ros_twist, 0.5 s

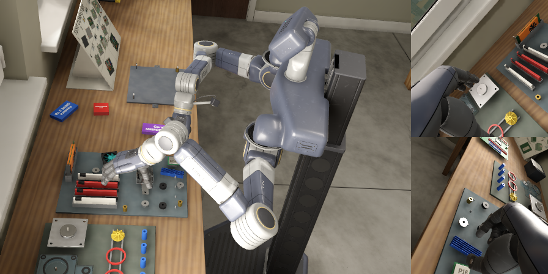R 344 91 104, 0 0 -100, -7 100 0, 17, tips 15 24 124, 15 70 126, 6 43 74, -10 40 66, -21 39 60. L 431 398 247, 0 0 -100, -100 0 0, 96, tips 15 12 123, 21 -106 124, 4 -106 125, -13 -107 122, -28 -104 102. Base. Camera 137 1336 1293, 8 -75 -66, -97 -20 11

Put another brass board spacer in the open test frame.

right_twist: {linear: {x: -0.058, y: 0.222, z: -0.013}, angular: {x: -0.01, y: 0.01, z: 0.22}}
right_gripper: {position: 0.017}
right_thumb: {thumb_x: 0.000, thumb_y: 0.000, thumb_z: 0.000}
right_index: {index_x: 0.000, index_y: 0.000, index_z: 0.000}
right_middle: {middle_x: 0.000, middle_y: 0.000, middle_z: 0.000}
right_ring: {ring_x: 0.000, ring_y: 0.000, ring_z: 0.000}
right_little: {little_x: 0.000, little_y: 0.000, little_z: 0.000}
left_twist: {linear: {x: 0.000, y: 0.001, z: 0.000}, angular: {x: 0.00, y: 0.00, z: 0.00}}
left_gripper: {position: 0.096}
left_thumb: {thumb_x: 0.000, thumb_y: 0.000, thumb_z: 0.000}
left_index: {index_x: 0.000, index_y: 0.000, index_z: 0.000}
left_middle: {middle_x: 0.000, middle_y: 0.000, middle_z: 0.000}
left_ring: {ring_x: 0.000, ring_y: 0.000, ring_z: 0.000}
left_little: {little_x: 0.000, little_y: 0.000, little_z: 0.000}
cmd_vel: {linear: {x: 0.000, y: 0.000}, angular: {z: 0.000}}
